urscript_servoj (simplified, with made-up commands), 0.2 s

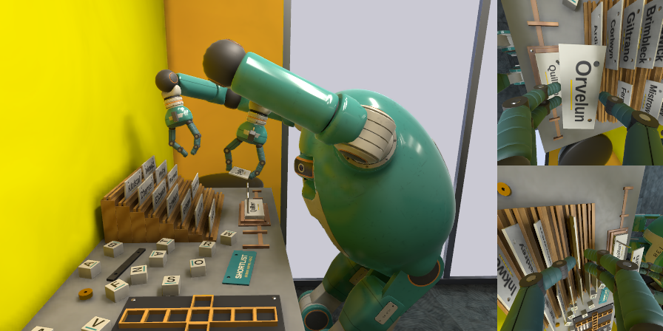R joints 114 65 -67 87 116 -105 -122, 499 -185 183, -27 12 -96, -96 7 28, 12, tips 0 -15 145, 12 13 147, -12 14 147. L joints 142 30 -83 120 -83 83 111, 332 -68 146, 30 2 -95, 94 -16 29, 55, tips 0 37 145, 12 -35 147, -12 -35 147. Torso joints 386. Base. Camera 367 946 414, -5 -97 -24, -100 6 -1
right: servoj([1.9884, 1.1418, -1.1607, 1.5227, 2.0243, -1.8358, -2.1251])
right: rq_move(231)
right: set_thumb([0.000, -0.015, 0.145])
right: set_index([0.012, 0.013, 0.147])
right: set_middle([-0.012, 0.014, 0.147])
left: servoj([2.4855, 0.5199, -1.4489, 2.1003, -1.4402, 1.4475, 1.9431])
left: rq_move(144)
left: set_thumb([0.000, 0.037, 0.145])
left: set_index([0.012, -0.035, 0.147])
left: set_middle([-0.012, -0.035, 0.147])
set_torso([0.386])
set_base([0.000, 0.000, 0.0000])

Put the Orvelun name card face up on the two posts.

right: servoj([2.0134, 1.1933, -1.1914, 1.5939, 1.9178, -1.7598, -2.1510])
right: set_thumb([0.000, -0.014, 0.145])
right: set_index([0.012, 0.014, 0.147])
left: servoj([2.4391, 0.5275, -1.4244, 2.0697, -1.3573, 1.4314, 1.9322])
left: rq_move(146)
left: set_thumb([0.000, 0.036, 0.145])
left: set_index([0.012, -0.035, 0.146])
set_torso([0.385])
